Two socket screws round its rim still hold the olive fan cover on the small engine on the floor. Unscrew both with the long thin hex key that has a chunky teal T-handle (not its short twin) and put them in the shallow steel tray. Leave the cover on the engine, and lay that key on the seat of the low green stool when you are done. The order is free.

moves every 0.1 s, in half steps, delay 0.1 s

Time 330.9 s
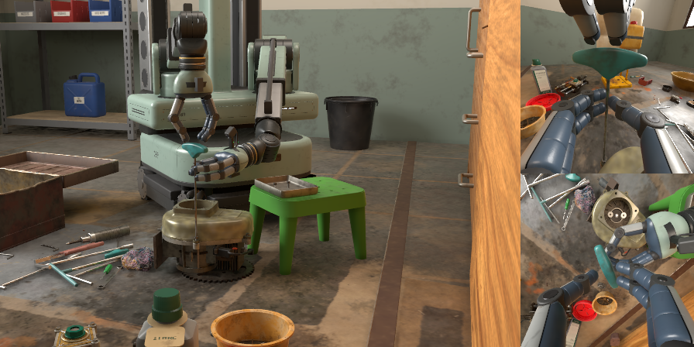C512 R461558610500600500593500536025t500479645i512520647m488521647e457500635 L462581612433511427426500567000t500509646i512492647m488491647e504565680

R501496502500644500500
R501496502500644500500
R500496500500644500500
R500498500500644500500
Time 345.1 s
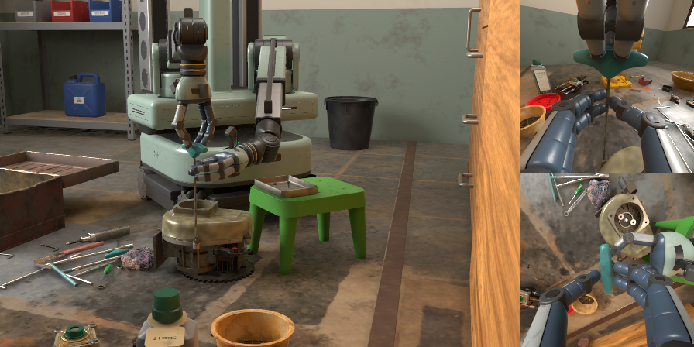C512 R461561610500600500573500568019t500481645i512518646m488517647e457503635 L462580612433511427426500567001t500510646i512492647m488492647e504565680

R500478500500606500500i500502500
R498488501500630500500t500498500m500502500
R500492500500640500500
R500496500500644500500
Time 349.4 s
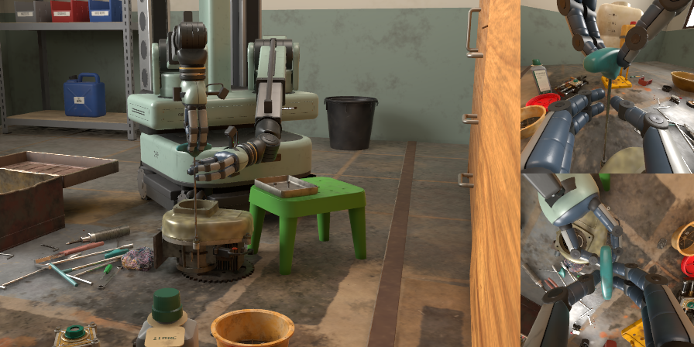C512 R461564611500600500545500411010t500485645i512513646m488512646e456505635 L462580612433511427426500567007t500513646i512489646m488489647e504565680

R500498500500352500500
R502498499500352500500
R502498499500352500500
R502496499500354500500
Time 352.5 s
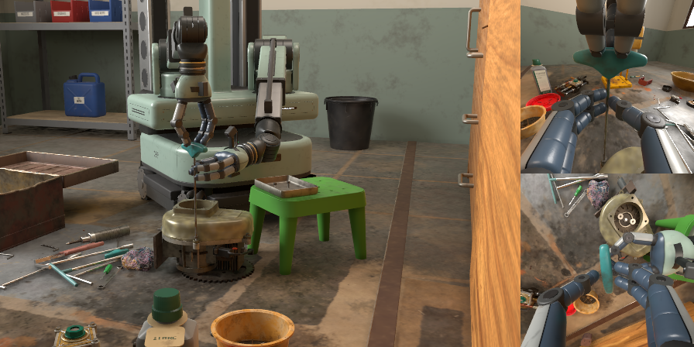C512 R461559610500600500578500563024t500479645i512519646m488520646e457501635 L462580612433511427426500567000t500509646i512492647m488492647e504565680

R501488502500630500500
R500494500500640500500
R500496500500642500500
R500496500500644500500
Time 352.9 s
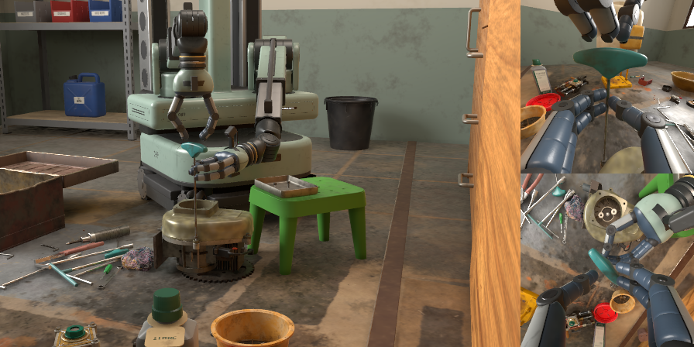C512 R461558611500600500600500497024t500479645i512520646m488521646e457500635 L462580612433511427426500567000t500509646i512492647m488492647e504565680

R501496502500644500500
R501498502500644500500
R501498502500644500500
R500498500500644500500
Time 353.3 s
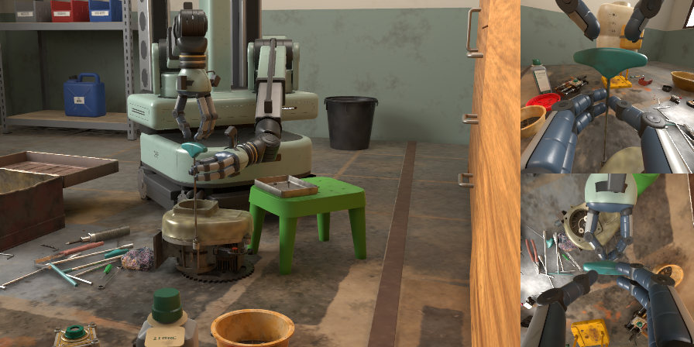C512 R461557611500600500574500432024t500479645i512520646m488521646e457500635 L462580612433511427426500567000t500509646i512492647m488492647e504565680

R500498500500644500500
R500498500500644500500
R501500502500644500500
R501502502500638500500
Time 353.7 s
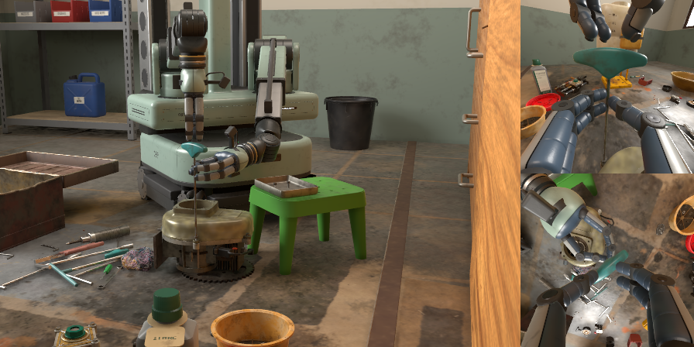C512 R461557611500600500501500400024t500479645i512520646m488521646e457500635 L462580612433511427426500567000t500509646i512492647m488492647e504565680

R501514502500610500500
R500524500500576500500
R500532500500544500500
R500532500500522500500
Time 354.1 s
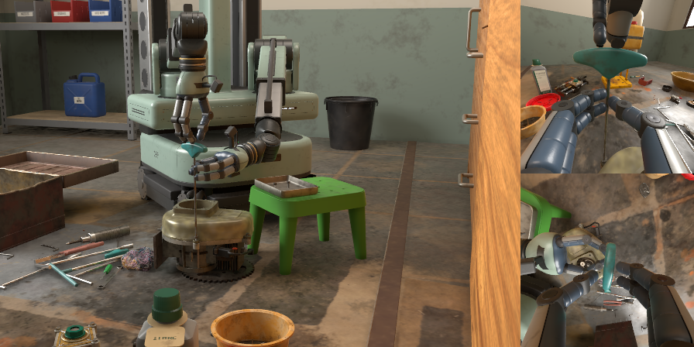C512 R461559611500600500440500420024t500479645i512520646m488521646e457501635 L462580612433511427426500567000t500509646i512492647m488492647e504565680

R500522500
hold
hold
hold
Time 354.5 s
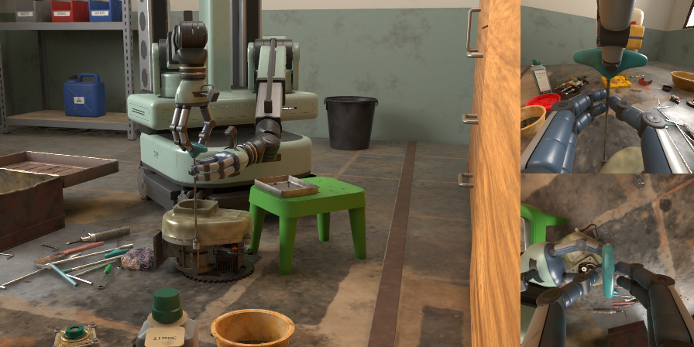C512 R461564611500600500432500427024t500479645i512520646m488521646e457505635 L462580612433511427426500567000t500509646i512492647m488492647e504565680

hold
Rt500504500i500495500m500495500 Lt500497499i500502499m500503499
Lt500501500i500501500m500501500
Ri500495500m500495500 Lt500502500i500498500m500498500
Rt500504501i500498500m500495500 Lt500503500i500497500m500497500
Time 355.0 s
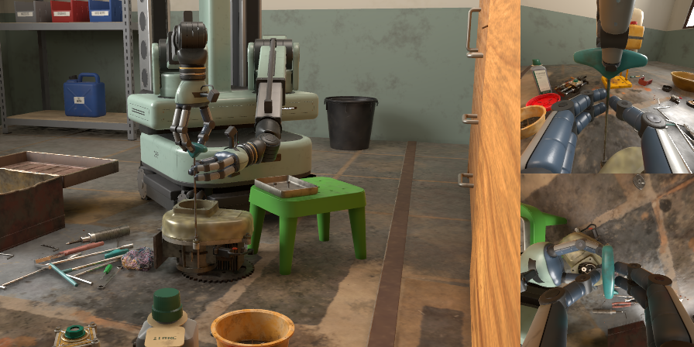C512 R461564611500600500432500426018t500482645i512517647m488517647e457505635 L462580612433511427426500567002t500511646i512491647m488492647e504565680

Ri500501500m500495500 Li500497500
Rt500502500i500501500m500495500 Lm500498500
Rt500504498i500496499m500497499 Lm500498500
Rt500512494i500489496m500491496
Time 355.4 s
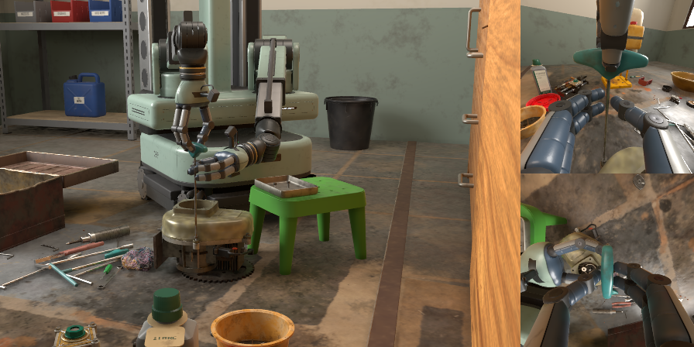C512 R461564611500600500432500426014t500484646i512516647m488514647e457505635 L462580612433511427426500567008t500513646i512488647m488489647e504565680

Rt500519491i500484494m500486493
Rt500520490i500484494m500484493 Lm500500499
R501498502500492500500
R501498502500478500500
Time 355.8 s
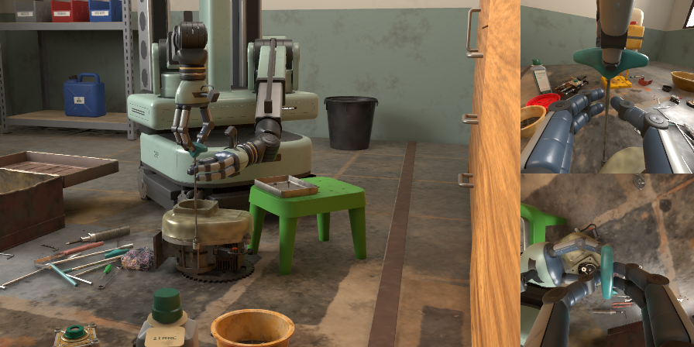C512 R461564611500600500433500426011t500485645i512514646m488513646e457505635 L462580612433511427426500567008t500513646i512488647m488488647e504565680

R501498502500448500500 L500500500
R498498501500412500500
R498498501500380500500
R498498501500364500500
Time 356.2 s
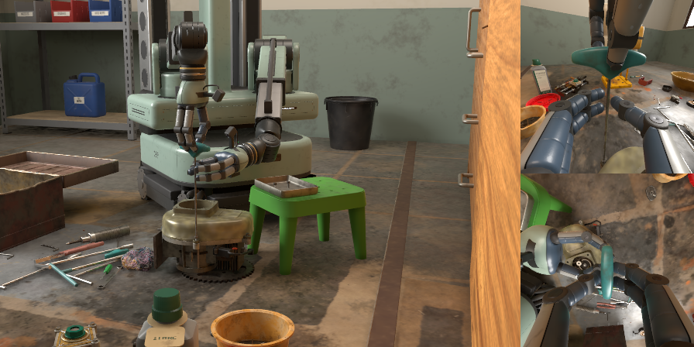C512 R461564611500600500468500405011t500485645i512514646m488513646e457505635 L462580612433511427426500567008t500513646i512488647m488488646e504565680

R498498501500358500500
R498496501500356500500
R498496501500354500500
R500496500500354500500
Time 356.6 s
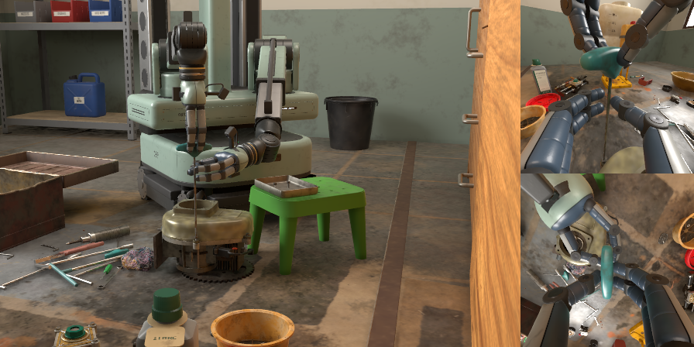C512 R460564611500600500537500407011t500485645i512514646m488513646e456505636 L462581612433511427426500567008t500513646i512488647m488488646e504565680

R501498497500354500500
R501498497500356500500
R501498497500356500500
R501498497500354500500
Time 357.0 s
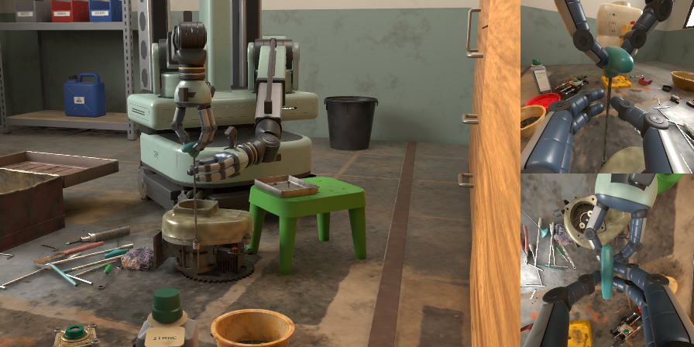C512 R460564611500600500593500464011t500485645i512514646m488513646e456505635 L462581612433511427426500567008t500513646i512488647m488488646e504565680

R501498497500354500500
R504498499500354500500
R504496499500372500500
R504496499500400500500
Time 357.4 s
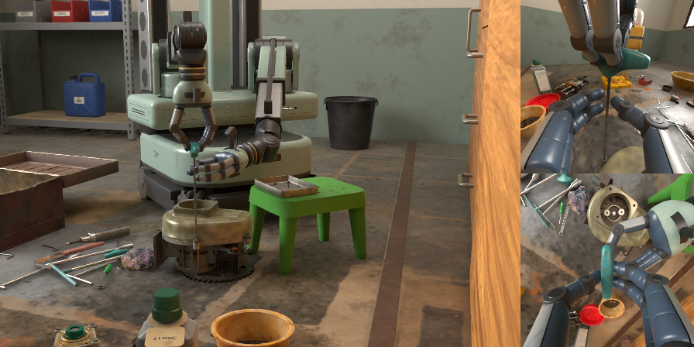C512 R461564610501600500586499552010t500485645i512514646m488513646e456505635 L462580612433511427426500567008t500513646i512488647m488488646e504565680

R502496499498436501500
R500498500498466501500
hold
hold
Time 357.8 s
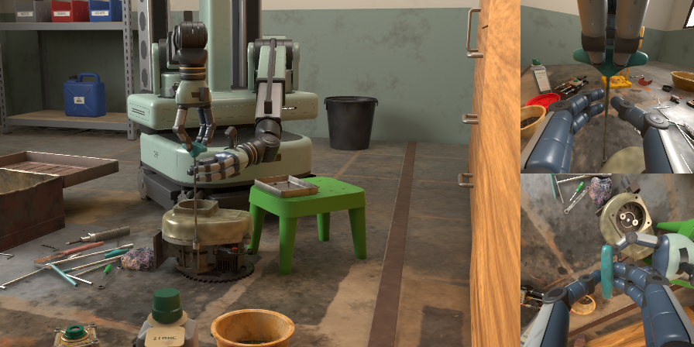C512 R461564610500600500568500574010t500485645i512514646m488513646e457505635 L462580612433511427426500567008t500513646i512488647m488488646e504565680

hold
hold
R503498501
R503498503
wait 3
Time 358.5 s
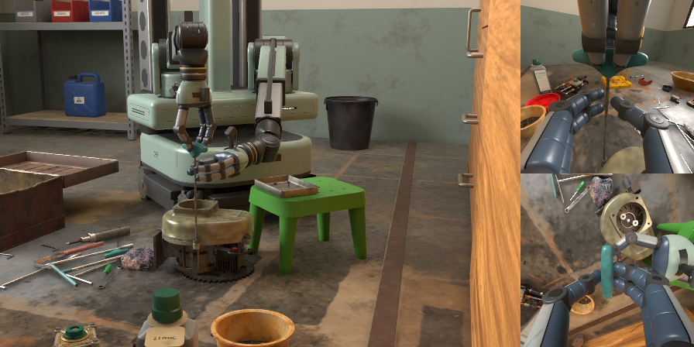C512 R461564610500600500568500574010t500485645i512514646m488513646e457505635 L462580612433511427426500567008t500513646i512488647m488488646e504565680

Lt500494500i500506500m500504501
hold
Lt500494500i500506500m500505500
Lt500498499i500502499m500502499
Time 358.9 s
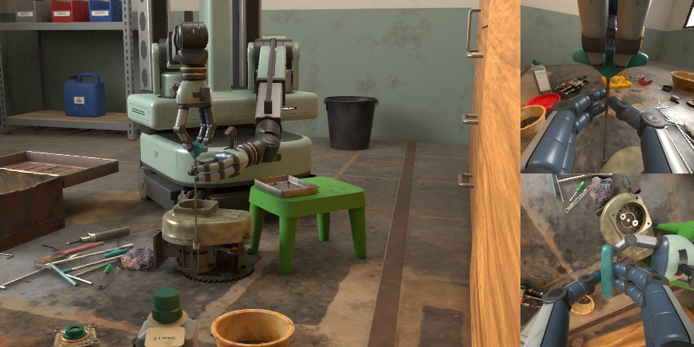C512 R461564610500600500568500574010t500485645i512514646m488513646e457505635 L462580612433511427426500567002t500510647i512491648m488491648e504565680

Lt500495497i500505498m500504498
Lt500493496i500506497m500505497
hold
Lm500505498
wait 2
R500496500500502500500t500510496i500492497m500492497
R500494500500504500500t500499500i500499500m500499500
R500488500t500498500i500502500m500502500
R500480500500508500500t500496500i500504500m500504500
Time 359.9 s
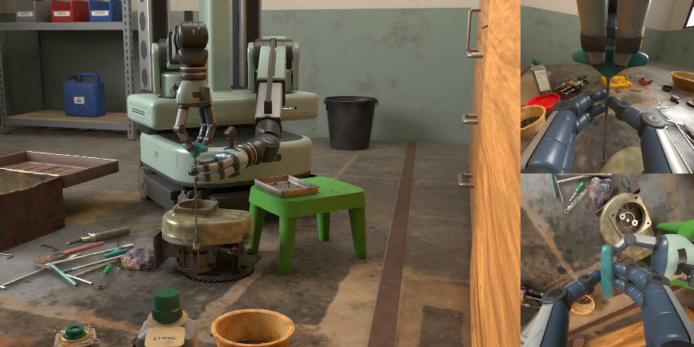C512 R461563610500600500569500573014t500483645i512515647m488514647e457505635 L462580612433511427426500567000t500509646i512492647m488491647e504565680

R500470500500520500500t500497500i500504500m500504500
R500464500500538500500
R501468502500572500500i500502500m500503500
R501478502500606500500t500499500
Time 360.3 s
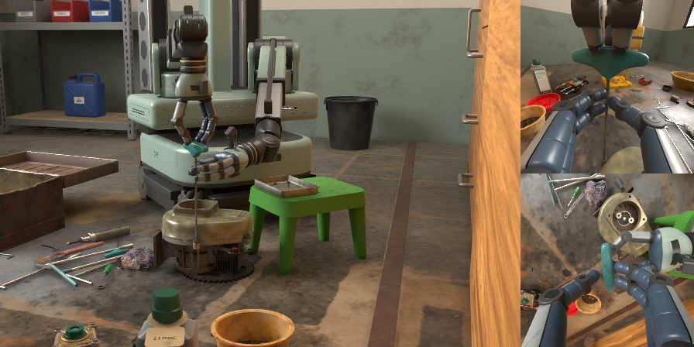C512 R461559610500600500581500558021t500481645i512519647m488518647e457501635 L462580612433511427426500567000t500509645i512492647m488491647e504565680

R501488502500630500500t500499500i500501500m500502500
R500492500500640500500t500498500i500501500
R500496500500644500500
R500496500500646500500
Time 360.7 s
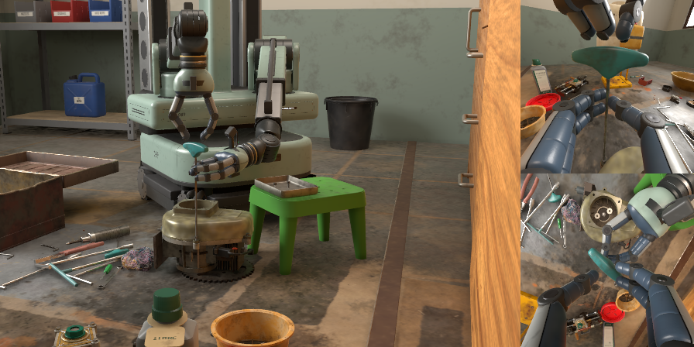C512 R461557611500600500600500497023t500479645i512520647m488520647e457500635 L462581612433511427426500567000t500509645i512492647m488491647e504565680

R498498501500646500500
R498498501500646500500
R498498501500646500500
R500498500500646500500
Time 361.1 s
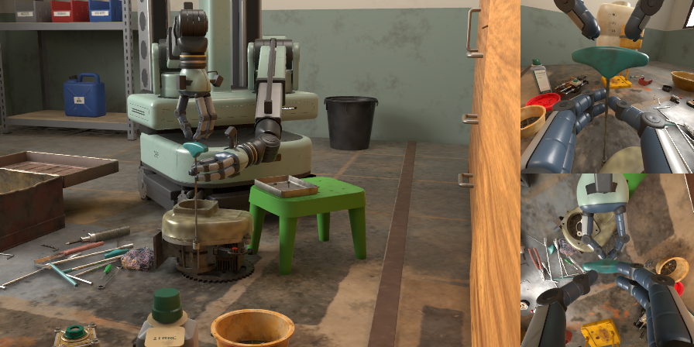C512 R461557611500600500565500424024t500478645i512520647m488520647e457500635 L462581612433511427426500567000t500509645i512492647m488491647e504565680

R500498500500646500500
R501498502500646500500
R501500502500646500500
R501502502500640500500
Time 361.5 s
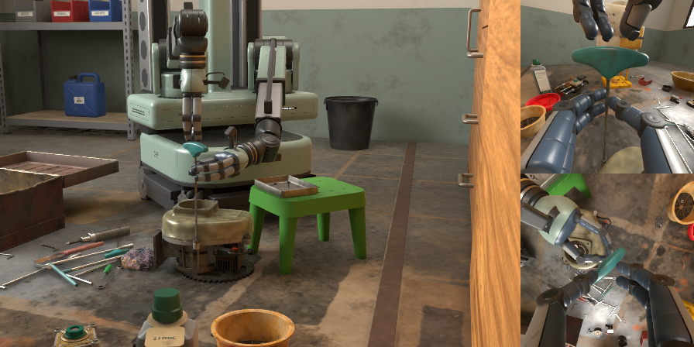C512 R461557611500600500479500402024t500478645i512520647m488520647e457500635 L462580612433511427426500567000t500509645i512492647m488491647e504565680

R500514500500610500500
R500524500500576500500
R500532500500544500500
R500532500
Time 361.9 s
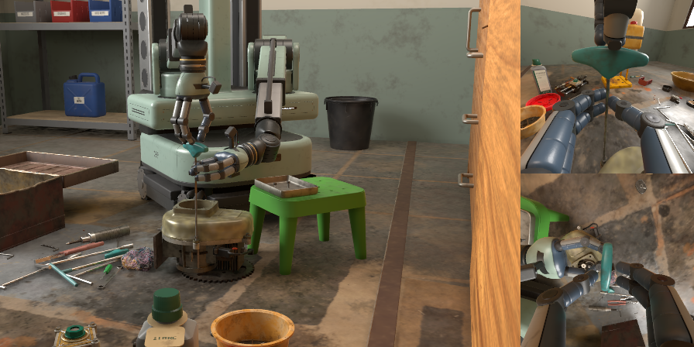C512 R461561611500600500433500426024t500478645i512520647m488520647e457502635 L462580612433511427426500567000t500509645i512492647m488491647e504565680

R500522500500510500500
hold
hold
hold
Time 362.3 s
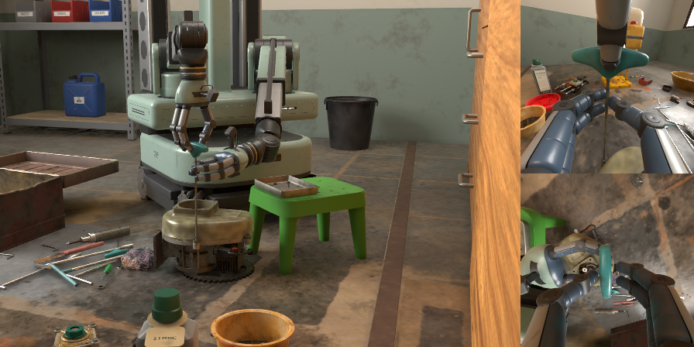C512 R461564611500600500430500429024t500478645i512520647m488520647e457505635 L462580612433511427426500567000t500509645i512492647m488491647e504565680

hold
Rt500504500i500495500m500495500 Lt500497499i500503499m500502499
Lt500500501i500501500m500501500
Rt500504500i500495500m500495500 Lt500502500i500498500m500498500
Rt500504500i500495500m500494500 Lt500503500i500497500m500497500
Rt500504500i500495500m500495500 Lt500502499m500497500
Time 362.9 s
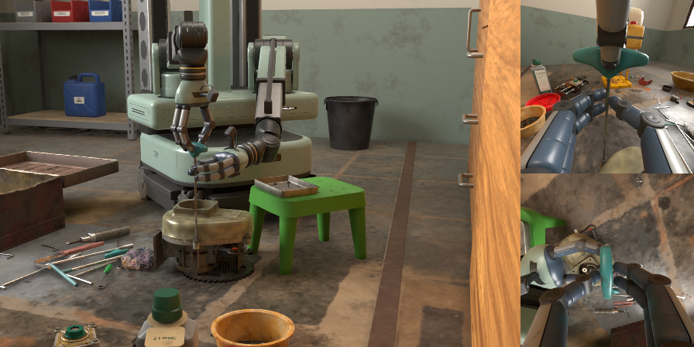C512 R461564611500600500430500429015t500482645i512515647m488515647e457505635 L462580612433511427426500567003t500511646i512491647m488490647e504565680

Rt500499500i500498500m500494500 Lm500499500
Rt500507497i500495497m500494497 Li500498500
Rt500515493i500489495m500489495
Rt500522489i500485493m500486492 Li500500499
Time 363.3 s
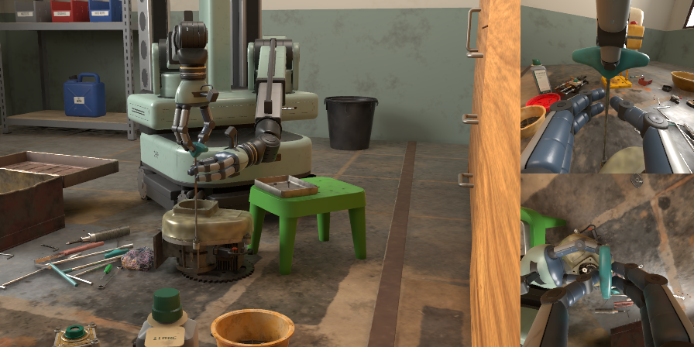C512 R461564611500600500430500429013t500482645i512513647m488512647e457505635 L462580612433511427426500567007t500512646i512489647m488488647e504565680

Rt500521490i500486494m500486493
R501498502500492500500t500520491
R500498500500476500500m500485494 L500496500
R500498500500446500500i500485494
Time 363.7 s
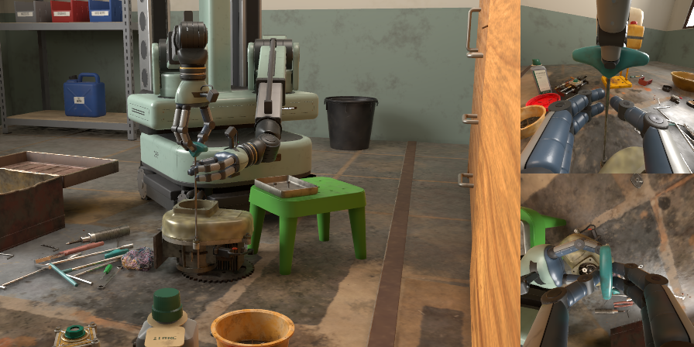C512 R461564611500600500431500427010t500485644i512513646m488512646e457505635 L462580612433511427426500567007t500512645i512489646m488488647e504565680

R499498498500410500500
R499498498500380500500
R500498500500362500500
R500498500500356500500
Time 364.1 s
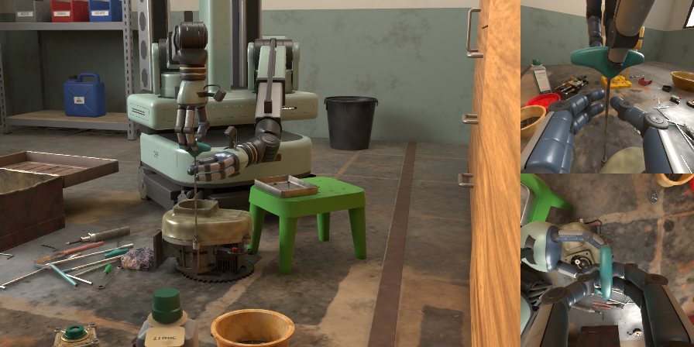C512 R461564610500600500466500406010t500485644i512513646m488512646e457505635 L462580612433511427426500567007t500512645i512489646m488488647e504565680

R502496499500354500500
R502496499500354500500
R502496499500354500500
R502498499500354500500
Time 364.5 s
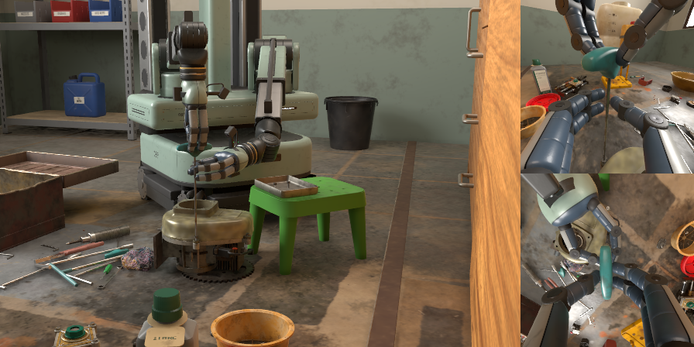C512 R461564610500600500554500416010t500485644i512513646m488512646e457505635 L462580612433511427426500567007t500512645i512489646m488488647e504565680

R503498501500354500500
R503498501500352500500
R503498501500352500500
R503498501500352500500
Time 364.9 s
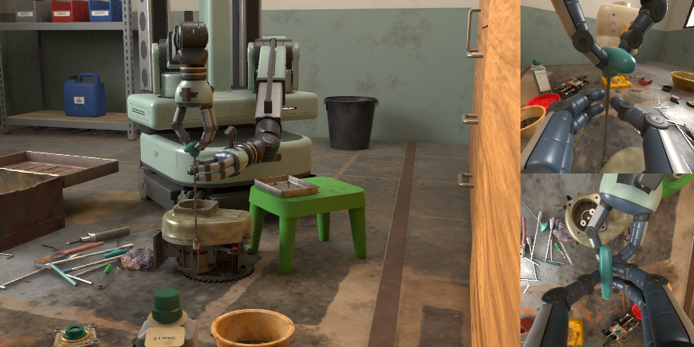C512 R461564610500600500596500473010t500485644i512513646m488512646e457505635 L462580612433511427426500567007t500512645i512489646m488488647e504565680

R503496501500354500500
R501496504500370500500
R501496502500400500500
R501498502500434500500
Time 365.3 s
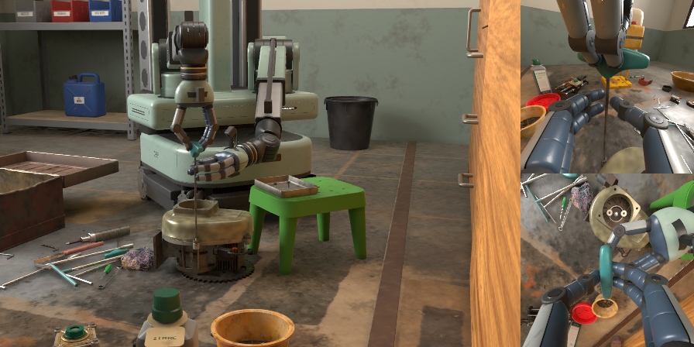C512 R461564610500600500586500551010t500485644i512513646m488512646e457505635 L462580612433511427426500567007t500512645i512489646m488488647e504565680

hold
hold
hold
hold
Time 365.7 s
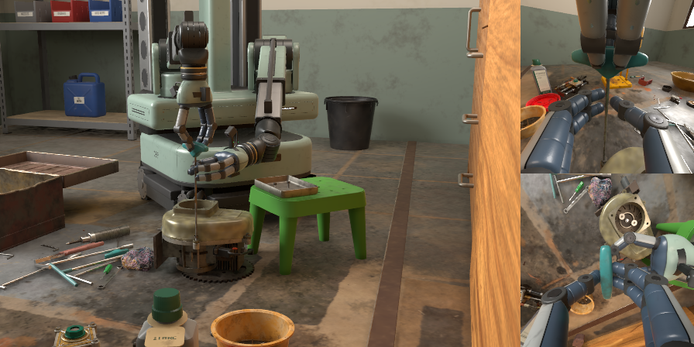C512 R461564611500600500568500574010t500485644i512513646m488512646e457505635 L462580612433511427426500567007t500512645i512489646m488488647e504565680

hold
Lt500495500i500504500m500505500
hold
Lt500495500i500505500m500506500
Lt500498499i500501500m500502499
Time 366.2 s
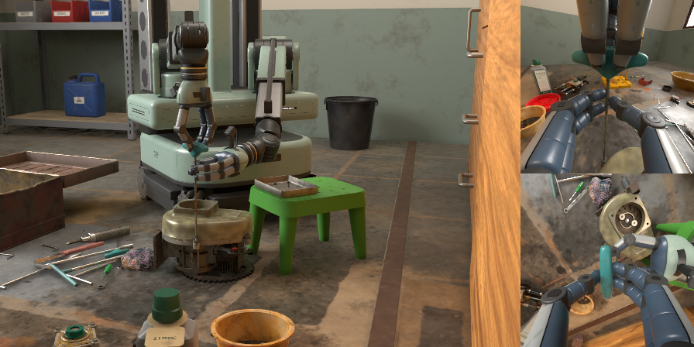C512 R461564611500600500568500574010t500485644i512513646m488512646e457505635 L462580612433511427426500567001t500510646i512491647m488491647e504565680

Lt500495497i500503498m500504497
Lt500494497i500504498m500505497
Lt500493497m500506498
Lt500494498
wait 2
R500496500500502500500t500510496i500492497m500492497
R500494500500504500500t500499500i500499500m500499500
R500488500t500498500i500502500m500502500
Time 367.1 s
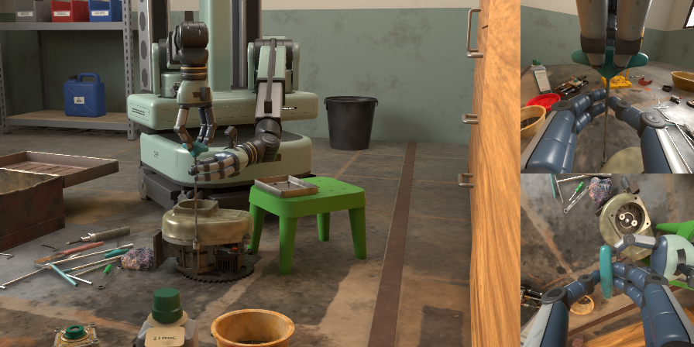C512 R461564611500600500568500573011t500484645i512513646m488513647e457505635 L462580612433511427426500567000t500509646i512491647m488491647e504565680

R500480500500508500500t500496500i500504500m500504500
R500470500500520500500i500504500m500504500
R500464500500538500500
R500468500500572500500t500500499i500503500m500504500
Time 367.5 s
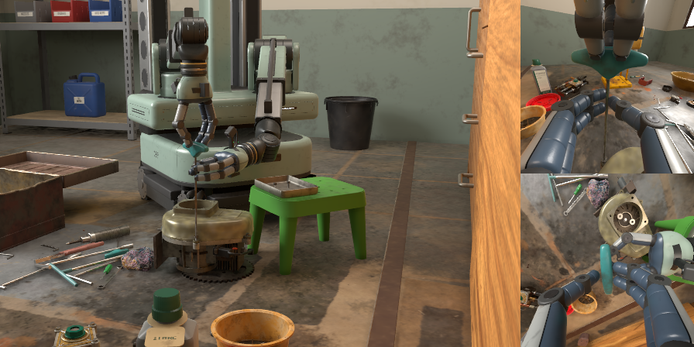C512 R461560611500600500575500566020t500480645i512517647m488517647e457502635 L462580612433511427426500567000t500509646i512492647m488491647e504565680

R500478500501606502500t500499501i500503500
R500488500501630502500t500499501
R498492501500640500500
R498496501500642500500t500499500
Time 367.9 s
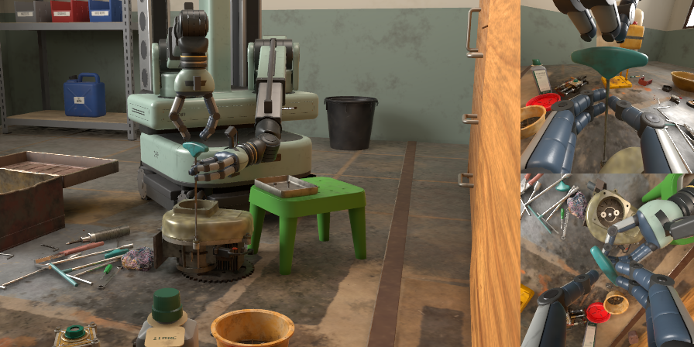C512 R461557611500600500600500507023t500479645i512520647m488520647e457500635 L462580612433511427426500567000t500509646i512492647m488491647e504565680

R498496501500644500500
R500498500500644500500
R500498500500644500500
R498498501500644500500
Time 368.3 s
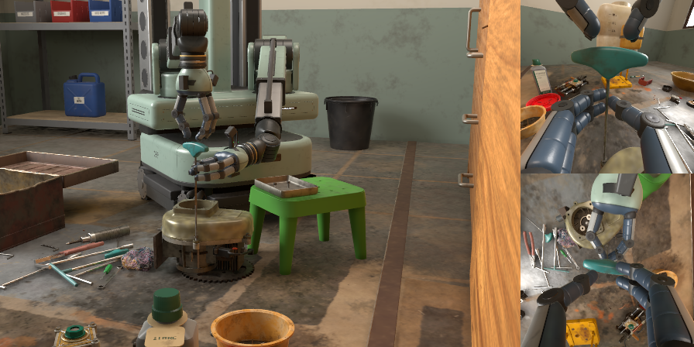C512 R461557611500600500580500440024t500479645i512520647m488520647e457499635 L462580612433511427426500567000t500509646i512492647m488491647e504565680

R498498501500644500500
R498498501500644500500
R500498500500644500500
R500500500500644500500
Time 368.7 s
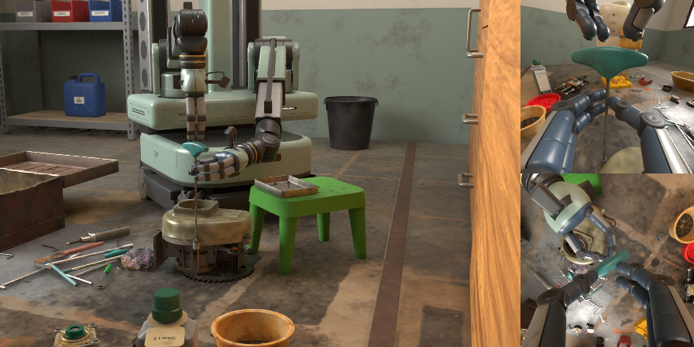C512 R461557611500600500511500401024t500478645i512520647m488520647e457499635 L462580612433511427426500567000t500509646i512492647m488491647e504565680

R500502500500638500500
R500514500500610500500
R500524500500576500500
R500532500500544500500
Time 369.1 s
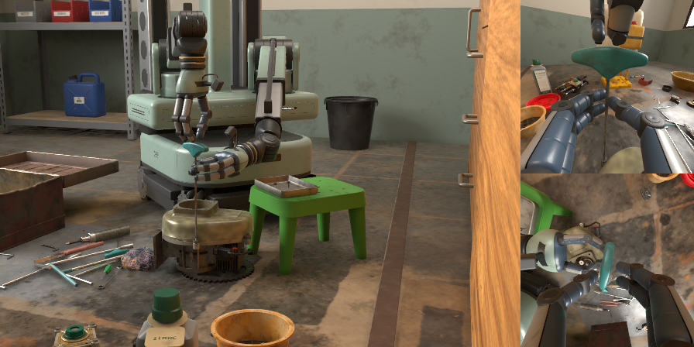C512 R461559610500600500443500418024t500478645i512520647m488520647e457500635 L462580612433511427426500567000t500509646i512492647m488491647e504565680

R500532500500522500500
R501522502
hold
hold
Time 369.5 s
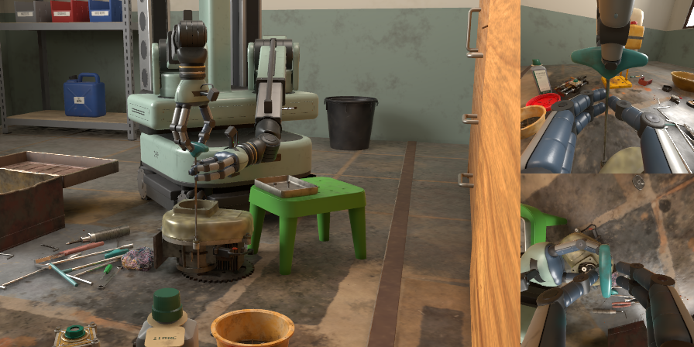C512 R461563611500600500432500427024t500478645i512520647m488520647e456505635 L462580612433511427426500567000t500509646i512492647m488491647e504565680

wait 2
Rt500504500i500495500m500494500 Lt500497499i500502499m500503499
Lt500501500i500501500m500501500
R500498500t500504500i500495500m500494500 Lt500502500i500498500m500498500
Rt500504500i500495500m500494499 Lt500503500i500496500m500497500
